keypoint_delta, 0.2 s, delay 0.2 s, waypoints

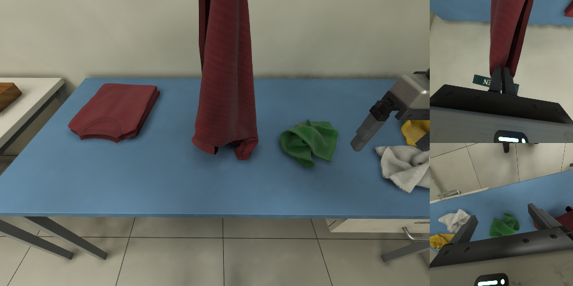R 315 257 231, 0 100 0, -100 0 0, 110. L 0 -14 409, 29 54 79, -94 2 33, 5. Base. Head 0 48. Camera 1358, 0 74 67, 100 0 0

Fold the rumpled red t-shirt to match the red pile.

R500500500 L490444489519469512510469513 B500500500 E500500
